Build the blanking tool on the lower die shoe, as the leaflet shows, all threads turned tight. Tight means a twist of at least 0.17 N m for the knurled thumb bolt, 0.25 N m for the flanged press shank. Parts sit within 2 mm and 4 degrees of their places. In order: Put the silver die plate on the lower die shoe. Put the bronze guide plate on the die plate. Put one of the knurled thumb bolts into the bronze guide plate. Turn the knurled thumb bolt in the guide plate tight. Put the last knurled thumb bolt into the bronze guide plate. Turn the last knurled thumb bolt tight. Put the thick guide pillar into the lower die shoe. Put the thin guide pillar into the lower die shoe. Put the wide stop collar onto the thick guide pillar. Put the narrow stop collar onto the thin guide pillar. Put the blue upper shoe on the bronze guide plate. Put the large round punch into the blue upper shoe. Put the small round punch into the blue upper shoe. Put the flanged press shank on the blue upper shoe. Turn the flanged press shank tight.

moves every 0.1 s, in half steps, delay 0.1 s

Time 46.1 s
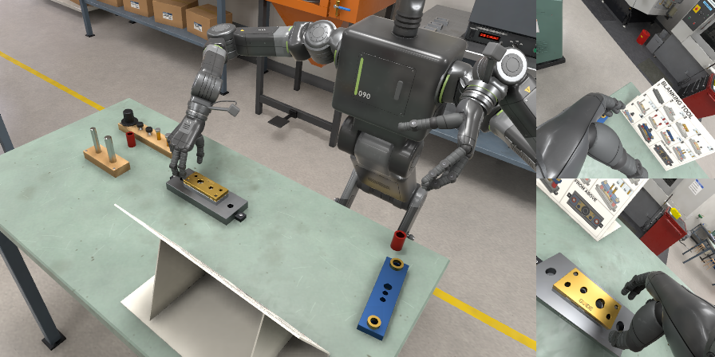C539 R455684485499600500449500414063t515508624i524585625m507585626r490540561l478541555e474634583 L575613408412547497476460589096t515512623i521394624m504394625r487393622l472396602e665631408

R420496566500478500500r500500502
R425496569498478500500r500500502l500500502
R430498574500478500500r500500502l500500502
R435498578500478500500r500500502
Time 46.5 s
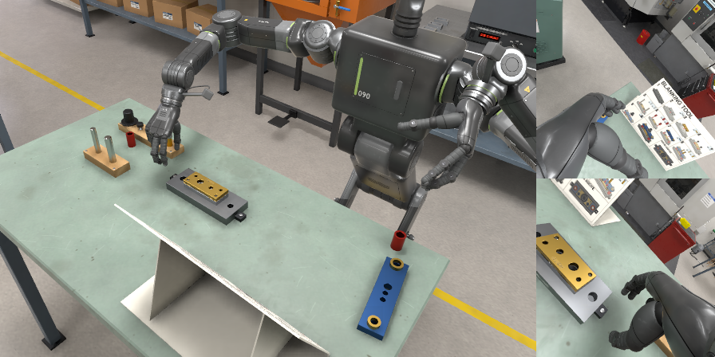C539 R438684500500600500464500407062t515508624i524585625m507585626r490540564l479539558e477626593 L575613408412547497476460589096t515512623i521394624m504394625r487393622l472396602e665631408

R438498582500476500500i499500500r500500502
R445498588500474500500
R453498590500474500500
R459496591500474500500
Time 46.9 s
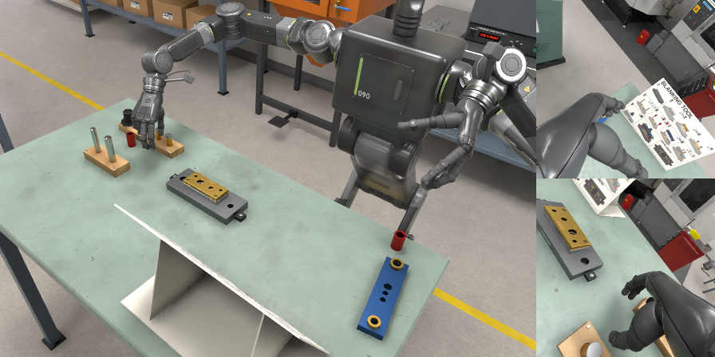C539 R426684518500600500480500402062t515508624i523585625m507585626r490540566l479539560e480622597 L575613408412547497476460589096t515512623i521394624m504394625r487393622l472396602e665631408

R462496594502474500500
R464498594502476500500
R468502589500476500500
R478514561500482500500
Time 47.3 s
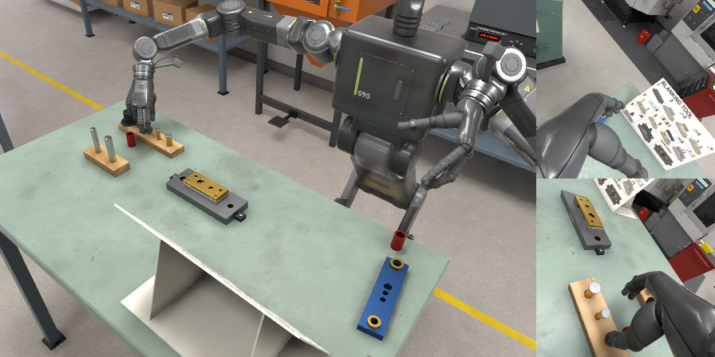C539 R418684536500600500496500400062t515508624i523585625m507585626r490540566l479539560e481620599 L575613408412547497476460589096t515512623i521394624m504394625r487393622l472396602e665631408

R489524530
R498518510
R502506502502498500500
hold
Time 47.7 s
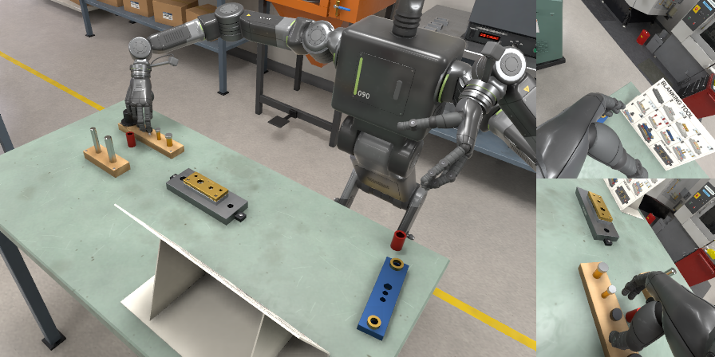C539 R415687545500600499504499400062t515508624i523585625m507585626r490540566l479539560e480623597 L575613408412547497476460589096t515512623i521394624m504394625r487393622l472396602e665631408

hold
R500510498t500504500i500497500m500497500
R500524498502502500500t500509500i500492500m500491500
R500526498t500512500i500488500m500488500
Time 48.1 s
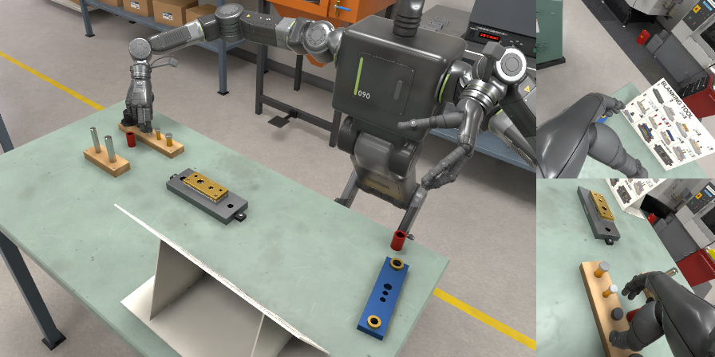C539 R415688545500600500505500400061t515509624i523584625m507585626r490540566l479539560e479623597 L575613408412547497476460589096t515512623i521394624m504394625r487393622l472396602e665631408

R500518498t500512500i500489500m500488500
Ri500496500m499496499l500500499
Rt500499500i500499500m500498500l501500500
R502498498t500501500i500498500m500499500
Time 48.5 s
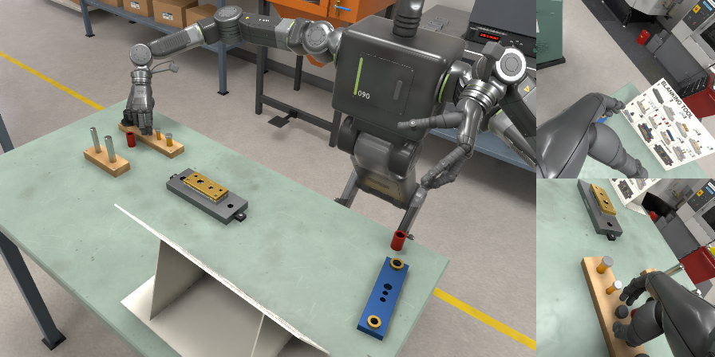C539 R415693545500600501504501400035t515523624i523572625m506572625r490540566l478539559e479625596 L575613408412547497476460589096t515512623i521394624m504394625r487393622l472396602e665631408

R502498498t501510498i500493499m500493499r500500499l500500499
Rt500502500i500497500m500497500r500500501l500499500
Rt500503500i500495500m500495500l500499500
Rt499501501m500496501r500500501l500500501
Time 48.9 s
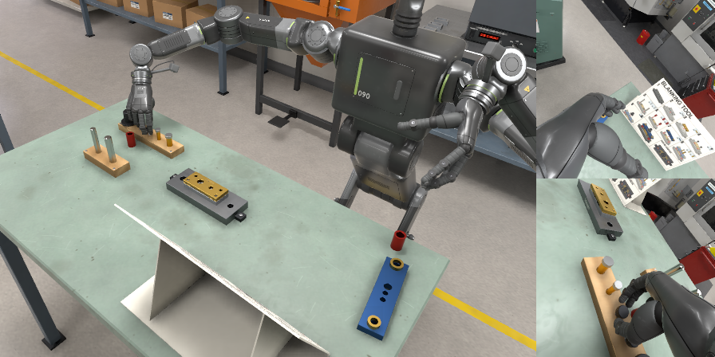C539 R415693545500600501504501400026t516527623i523568625m506568625r490540565l479539559e479625596 L575613408412547497476460589096t515512623i521394624m504394625r487393622l472396602e665631408

Ri500495500m500495500
Rt500504500i500495500m500495500
Rt500504500i500495500m500494500
Rt500504500i500495500m500495500
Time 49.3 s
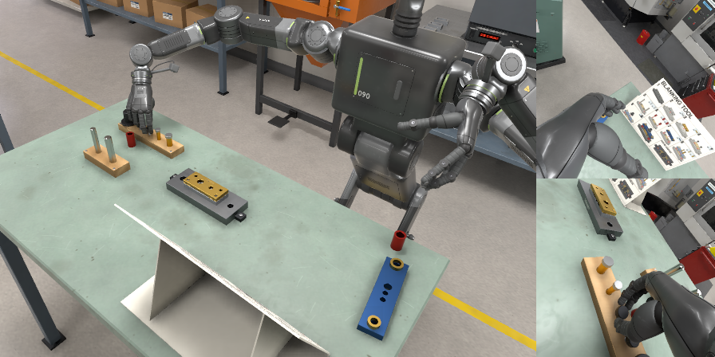C539 R415693545500600501504501400019t515529624i523562625m506562626r490540566l479539560e479625596 L575613408412547497476460589096t515512623i521394624m504394625r487393622l472396602e665631408

Rt500499500i500495500m500500499
Rt500502500i500498500m500498499
Rt501510498i500497499m500494498r500501498l500500498
Rt502516496i499496498m499492498r500500497l501500497
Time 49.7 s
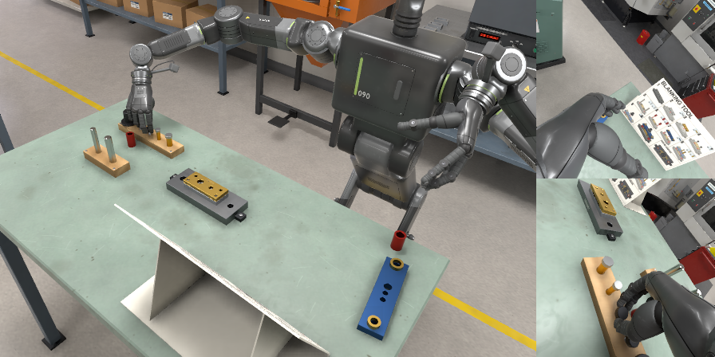C539 R415693545500600501504501400017t515528625i524559626m506561625r490540566l478539560e479625596 L575613408412547497476460589096t515512623i521394624m504394625r487393622l472396602e665631408

Rt501514496i499495498r500500497
R502494498t501514496i499494498m499492497r500500497l501501497
R502472498i499493498r500500497
R503446497500498500500m500491496r500500497l501500498
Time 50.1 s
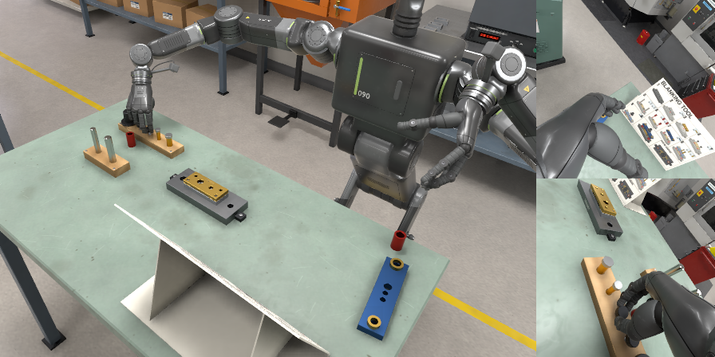C539 R415692545500600501504501400014t515531624i524559625m506560626r490540563l479540556e479625596 L575613408412547497476460589096t515512623i521394624m504394625r487393622l472396602e665631408

R506422493500492502500r500500497l500500498
R512416484500484500500
R519440478500472500500m500492497r500501497l500500498
R523474470500466500500t501514496m500491497l500501498
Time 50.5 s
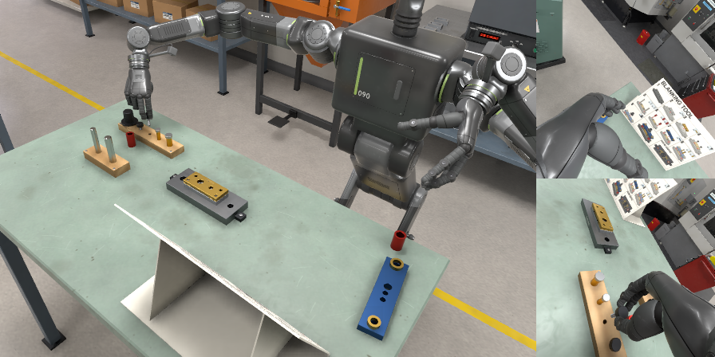C539 R417677543500600500512500401014t515531625i524559625m506560626r490540559l479540554e480621597 L575613408412547497476460589096t515512623i521394624m504394625r487393622l472396602e665631408

R524494468500464500500t501516495i498493497m500490496r500501498
R522496468500462498500t500513496i499494498m500492496r499501498l500501498
R524498468500462498500l500501499e485516468
R526498467500462500500t500514496i499494498m499491496r500501499l500501499
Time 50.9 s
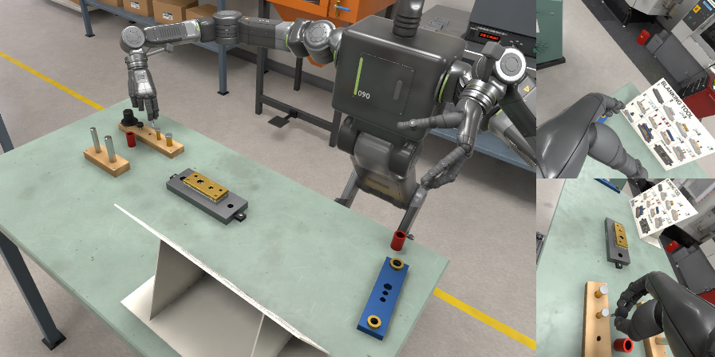C539 R421676537500600500539500408014t515530625i524559625m507560626r490541557l478541551e477626592 L575613408412547497476460589096t515512623i521394624m504394625r487393622l472396602e665631408

R525496469500464500500m499492497r500502499
R525498469500464500500
R524496468500464500500
R524498468500462500500
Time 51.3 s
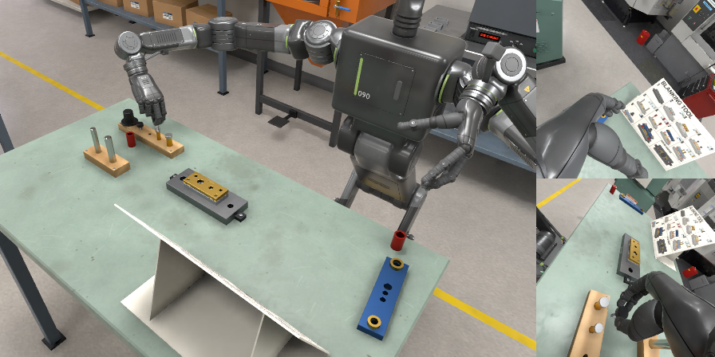C539 R426676530499600500562500422014t515530624i524559625m506560626r490543556l478542551e474628586 L575613408412547497476460589096t515512623i521394624m504394625r487393622l472396602e665631408

R525496469500462500500
R525498469502462500500
R525496469502464500500
R525498469500464498500
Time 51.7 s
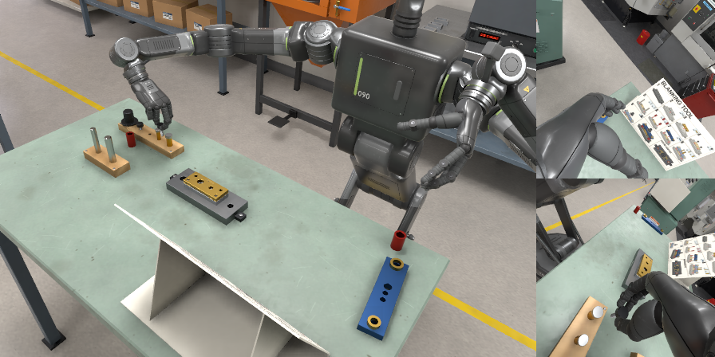C539 R431676524499600500581501442014t515530624i524559625m506560626r490543556l478542551e472631578 L575613408412547497476460589096t515512623i521394624m504394625r487393622l472396602e665631408

R525496469500462498500
R525498469500462500500
R525496469500464500500
R525498469500464500500
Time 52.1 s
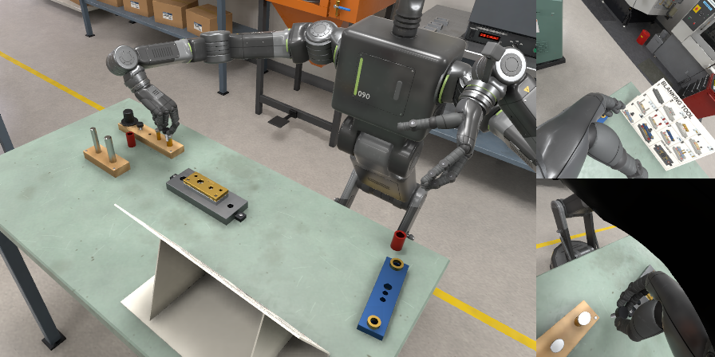C539 R436676517500600500594500466014t515530624i524559625m506560626r490543556l478542551e470633571 L575613408412547497476460589096t515512623i521394624m504394625r487393622l472396602e665631408

R524496468500464500500e493494466
R524498468500462500500e494482470
R525496471500462500500e492472472
R525498471500464500500e493474470
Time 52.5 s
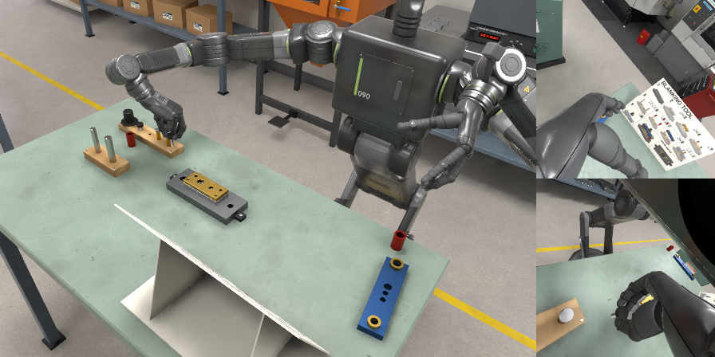C539 R441676511500600500600500494014t515530624i524559625m506560626r490543556l478542551e468632563 L575613408412547497476460589096t515512623i521394624m504394625r487393622l472396602e665631408

R525496471500464500500e493474468
R525496471500464500500e495476468
R525496471500464500500e495476466
R525498471500464500500e497478467
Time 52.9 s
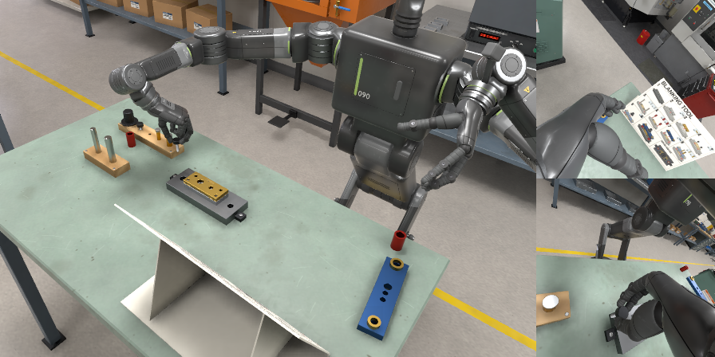C539 R446675504500600500598500520014t515530624i524559625m506560626r490543556l478542551e467627557 L575613408412547497476460589096t515512623i521394624m504394625r487393622l472396602e665631408

R525498469500462500500e498478463
R525496471500462500500e500478465
R525496471500462500500e502478466
R525496471500464500500e502480464
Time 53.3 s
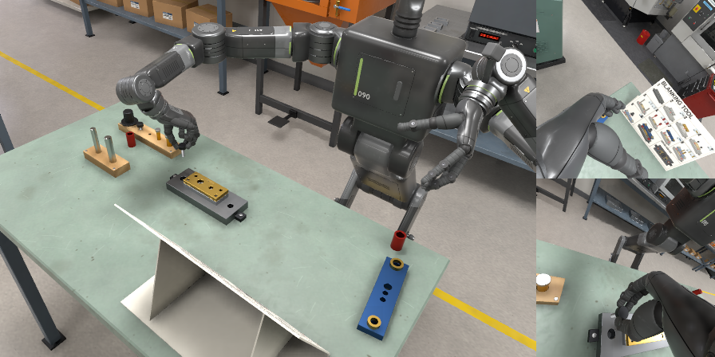C539 R450675499500600500590500543014t515530624i524559625m506560626r490543556l478542551e466622549 L575613408412547497476460589096t515512623i521394624m504394625r487393622l472396602e665631408

R523498470500464500500e504482464
R523498470500464500500e504486464
R525496471500464500500e504482462
R525498471500462500500e506486464
